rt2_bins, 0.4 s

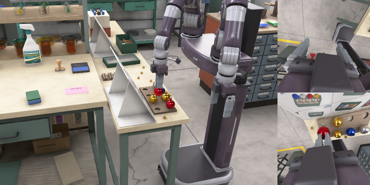R 374 141 158, 0 0 -100, 0 -100 0, 11. L 239 500 225, 0 0 -100, 0 -100 0, 94. Base. Camera 834 1357 841, -24 -84 -49, -96 27 2

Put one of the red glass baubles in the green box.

0 128 129 128 127 128 128 228 128 129 127 128 128 128 0 129 103 128
